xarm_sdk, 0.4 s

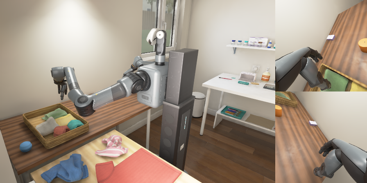R 514 -184 887, -6 -3 -100, 90 42 -7, 50, tips 17 14 124, 27 80 125, 6 80 125, -16 80 121. L 589 406 903, 9 11 -99, -82 58 -1, 78, tips 17 0 124, 28 -94 125, 6 -94 124, -17 -94 121. Base. Camera -560 910 1378, 61 -70 -36, -75 -66 2
right.set_servo_cartesian([513.6, -183.9, 886.8, -176.1, -0.2, 115.1])
right.set_gripper_position(440)
right.move_thumb(16.6, 13.5, 123.7)
right.move_index(26.5, 79.7, 124.6)
right.move_middle(5.6, 79.8, 124.6)
right.move_ring(-15.5, 79.8, 121.1)
left.set_servo_cartesian([588.9, 405.5, 903.2, -179.4, 8.0, -125.2])
left.set_gripper_position(686)
left.move_thumb(17.3, 0.1, 123.6)
left.move_index(27.9, -93.7, 124.9)
left.move_middle(5.6, -94.1, 124.2)
left.move_ring(-16.8, -94.2, 121.1)
base.move(0.0, 0.0, 0.0)

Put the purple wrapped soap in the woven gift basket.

right.set_servo_cartesian([513.6, -183.8, 886.6, -176.1, -0.3, 115.1])
right.set_gripper_position(444)
right.move_thumb(16.7, 13.2, 123.7)
right.move_index(26.2, 79.4, 124.6)
right.move_middle(5.6, 79.5, 124.6)
right.move_ring(-15.2, 79.2, 121.1)
left.set_servo_cartesian([620.6, 340.4, 894.5, -178.8, 12.2, -140.1])
left.set_gripper_position(675)
left.move_thumb(17.3, -0.9, 123.6)
left.move_index(28.0, -94.0, 124.9)
left.move_middle(5.6, -93.9, 124.2)
left.move_ring(-16.9, -94.0, 121.1)
